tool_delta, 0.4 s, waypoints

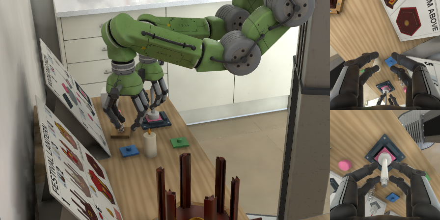R -69 643 1322, -1 100 -1, 88 0 -48, 27, tips 19 -22 146, 18 21 146, -18 17 145, -18 -17 145. L -119 569 1056, 0 100 0, -97 0 25, 27, tips 18 21 146, 18 -22 146, -18 -21 146, -18 21 146. Base. Camera 721, -1 45 89, 100 3 0

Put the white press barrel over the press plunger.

R501495428500500502541t500480500i500521500m500524502r500475502 L500500501500500500499t500499500i500500500m500500500r500500500
